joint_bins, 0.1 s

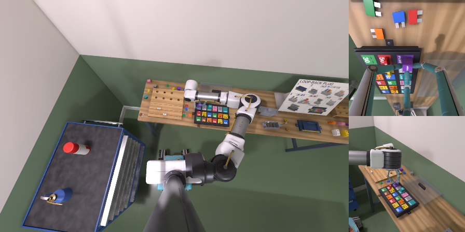R joints 87 38 -108 109 76 -96 111, 526 -244 64, -5 -40 -91, 80 -56 21, 19, tips 0 -19 199, 17 12 199, -7 5 196. Torso joints 437. Base. Camera 37 -8 1081, 36 0 -93, -1 -100 0

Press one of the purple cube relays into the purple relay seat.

127 128 128 127 127 129 128 7 128 128 128 128 128 128 128 128 128 128 128 128 128
